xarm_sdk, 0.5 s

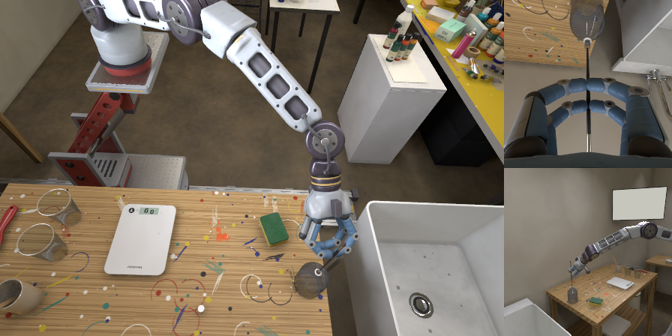R 766 -665 241, 14 -68 -72, 98 21 -1, 0, tips 18 -8 130, 18 5 130, -18 9 131, -18 -9 131. Camera 571 -865 832, 3 58 -82, 100 2 5
arm.set_servo_cartesian([765.9, -665.3, 240.8, -179.6, 44.2, 102.6])
arm.set_gripper_position(0)
arm.move_thumb(18.4, -7.8, 129.8)
arm.move_index(18.4, 5.2, 130.0)
arm.move_middle(-18.4, 8.9, 131.0)
arm.move_ring(-18.4, -8.6, 131.0)

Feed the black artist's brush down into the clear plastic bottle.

arm.set_servo_cartesian([765.9, -665.4, 233.4, -179.6, 44.2, 102.6])
arm.move_thumb(18.4, -6.6, 129.1)
arm.move_index(18.4, 2.4, 128.6)
arm.move_middle(-18.4, 4.2, 128.5)
arm.move_ring(-18.4, -4.1, 128.6)
